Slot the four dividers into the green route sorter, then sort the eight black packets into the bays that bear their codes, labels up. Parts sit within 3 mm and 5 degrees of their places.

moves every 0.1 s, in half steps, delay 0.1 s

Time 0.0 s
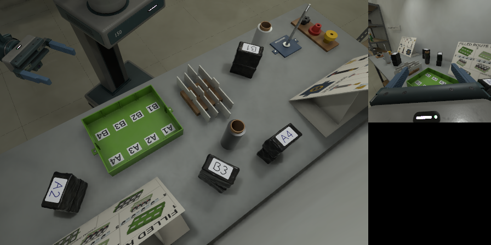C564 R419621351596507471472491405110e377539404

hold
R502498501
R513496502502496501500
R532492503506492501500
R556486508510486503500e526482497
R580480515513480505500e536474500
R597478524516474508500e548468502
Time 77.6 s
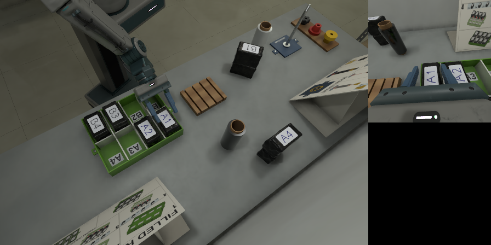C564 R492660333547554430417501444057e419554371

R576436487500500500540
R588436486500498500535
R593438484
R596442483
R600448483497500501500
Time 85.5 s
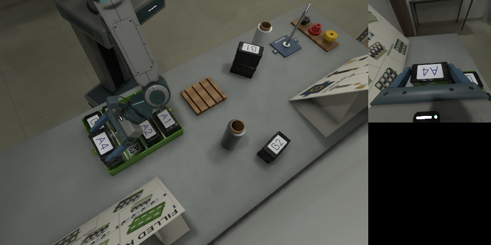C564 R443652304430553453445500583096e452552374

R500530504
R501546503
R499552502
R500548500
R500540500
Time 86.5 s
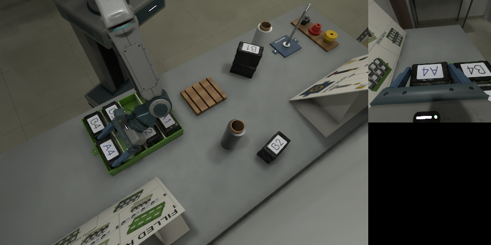C564 R444669304429553453445500583096e456564369

hold
R499502502498500499510
R499502502498500499508
hold
hold
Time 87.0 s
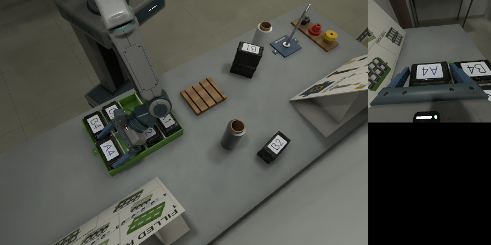C564 R443669304430554453445500583104e456564369

R500496500
R500488500
R500480500
R500472500
R504466502
R508456506502498501500
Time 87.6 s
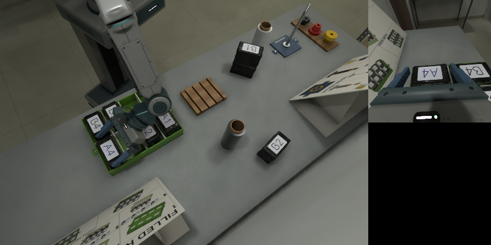C564 R443665304430553453445500583104e455561370

R521458515504490502500
R539468529506478501500e501460525
R556480540509470500476e504460527
R566486547511466501500e512462530
R572490552511464501500e517466533
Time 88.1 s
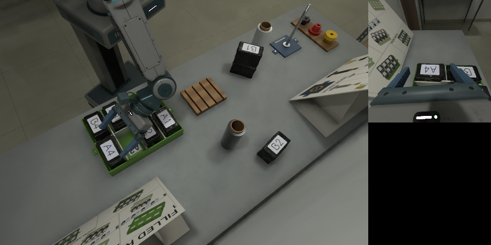C564 R451656310436555446434497575092e455551376

R574492553513464502500e515468532
R572490552513464502500
R572490552511464501500
R573490555511464501500
R573490555513464502500
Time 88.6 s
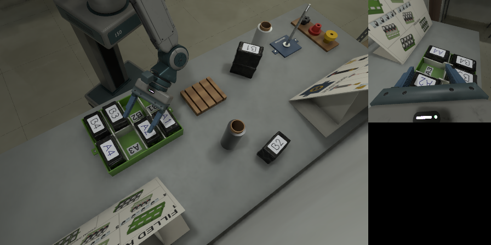C564 R470654323456560434413489549080e459542385

R576492554513464502500
R573492555511464501500
R575492556511462501500e503478526
R575490556513464502500e500480522
R575490556513464502500
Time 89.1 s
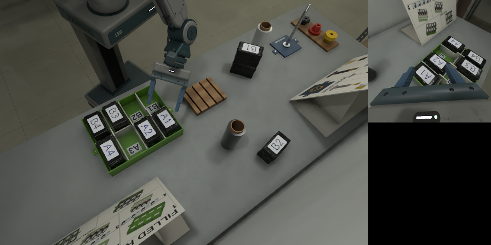C564 R490651338478566429403485516080e462536393

R574490557512464499500
R573492559512462499500
R574490557513464502500
R574492557513464502500
R574490557511464501500
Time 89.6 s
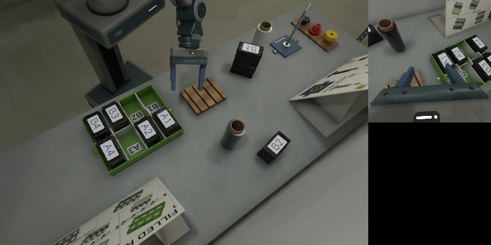C564 R509649353500574432403483482080e463531399

R573490559512462499500
R573492559513462500500
R575492560513464502500e503496508
R574490562511464501500
R572490561511464501500
